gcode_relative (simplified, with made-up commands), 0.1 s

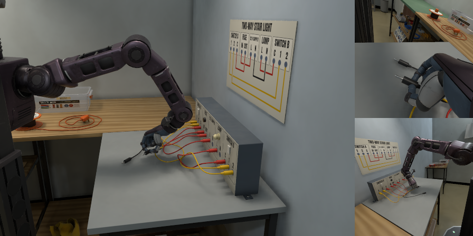R 165 -469 837, -34 16 -93, 43 90 0, 1, tips 15 28 90, 16 47 92, 5 36 54, -8 33 49, -18 33 44. Base. Camera -782 -731 1309, 93 15 -32, 16 -99 0

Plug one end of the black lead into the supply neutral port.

G91 G1 X0.0 Y0.0 Z0.0 A0.0 B0.0 C0.0 S0.0
M100 (ring) -0.9 0.9 -1.2
M100 (little) -0.2 1.0 -0.5
